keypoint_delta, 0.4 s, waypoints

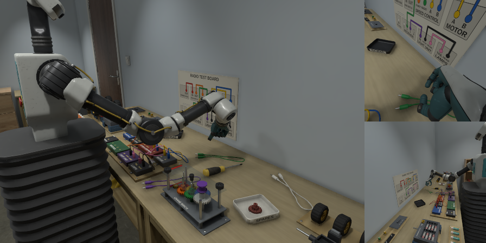R 124 438 1072, -38 91 15, 42 2 91, 8, tips 18 31 107, 18 64 108, 7 43 74, -10 40 66, -21 39 60. Base. Camera 533, -1 31 95, 100 3 0

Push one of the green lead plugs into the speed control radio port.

R493551519500501482494500494t500500500i500500499m500500499r500500500l500500500 B500500500
